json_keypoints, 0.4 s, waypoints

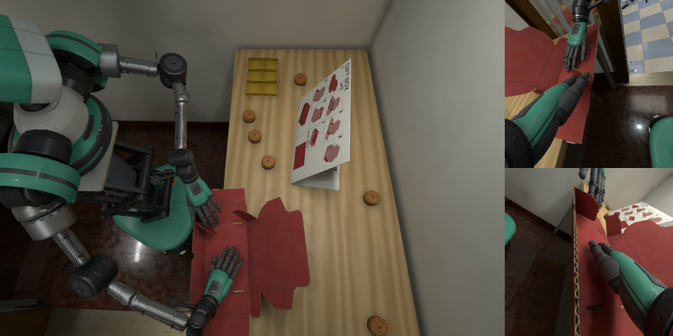R 483 -416 747, 14 17 -98, 33 92 21, 30, tips 55 104 75, 27 144 97, 4 154 101, -18 144 99, -40 123 85. L 386 -164 820, -14 1 -99, -52 85 9, 30, tips 56 -104 75, 26 -142 98, 4 -154 101, -18 -145 97, -40 -122 85. Base. Camera 622 -431 1758, -3 40 -92, 100 -1 -3
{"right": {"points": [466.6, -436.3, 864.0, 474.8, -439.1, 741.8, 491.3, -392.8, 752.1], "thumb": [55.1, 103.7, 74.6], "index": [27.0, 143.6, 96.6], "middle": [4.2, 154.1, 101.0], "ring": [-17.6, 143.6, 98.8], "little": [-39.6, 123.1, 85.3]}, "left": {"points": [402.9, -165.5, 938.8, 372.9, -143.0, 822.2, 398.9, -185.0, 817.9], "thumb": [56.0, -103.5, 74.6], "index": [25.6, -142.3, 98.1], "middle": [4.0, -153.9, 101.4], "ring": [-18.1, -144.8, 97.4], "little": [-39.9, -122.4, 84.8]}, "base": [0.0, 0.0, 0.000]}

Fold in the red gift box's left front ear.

{"right": {"points": [468.2, -433.6, 852.2, 474.0, -436.8, 731.1, 486.0, -404.0, 736.0], "thumb": [55.2, 103.6, 74.6], "index": [26.9, 136.7, 103.7], "middle": [6.0, 131.2, 120.0], "ring": [-17.3, 143.2, 99.6], "little": [-39.7, 122.5, 85.3]}, "left": {"points": [383.5, -108.6, 937.4, 351.3, -91.3, 820.4, 381.5, -131.0, 816.9], "index": [28.1, -145.2, 95.2], "middle": [4.7, -153.4, 101.7], "ring": [-18.0, -144.2, 97.8]}}
